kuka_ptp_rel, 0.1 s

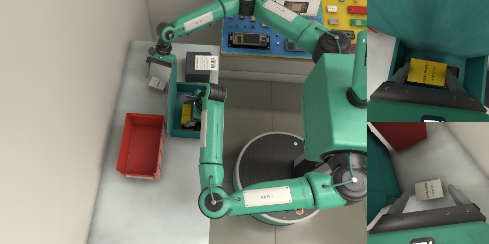R joints 83 43 -86 76 -66 61 -50, 734 -207 47, 16 60 -79, 96 -27 -1, 103. L joints 79 14 -80 104 -125 98 85, 585 -38 64, 44 0 -90, 1 -100 0, 89. Torso joints 606. Base. Camera 526 465 1151, 6 -39 -92, -99 -10 -3

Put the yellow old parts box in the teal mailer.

R: PTP_REL {A1 -0.67, A2 -0.43, A3 -0.12, A4 -0.29, A5 -0.27, A6 -0.67, A7 -0.20}
L: PTP_REL {A1 -0.69, A2 0.13, A3 -0.59, A4 -0.11, A5 -0.80, A6 -0.67, A7 0.09}
L: GRIP(87.0)
